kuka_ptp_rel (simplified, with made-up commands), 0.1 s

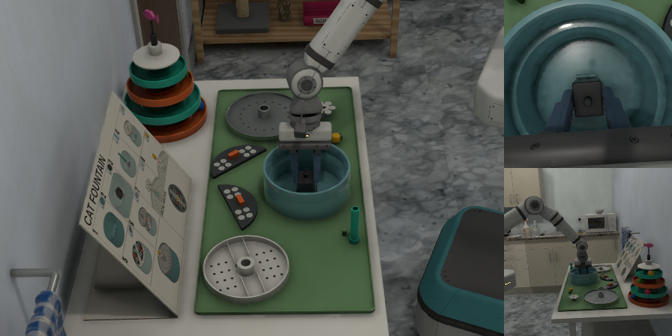R joints -48 54 85 23 37 99, 452 512 50, -10 24 -97, 93 36 -1, 34. Torso joints 545. Camera -81 1809 1241, 35 -69 -64, -91 -42 -5

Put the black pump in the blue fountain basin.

PTP_REL {A1 0.07, A2 0.48, A3 -0.21, A4 0.15, A5 -0.19, A6 -0.24}
GRIP(0.5)
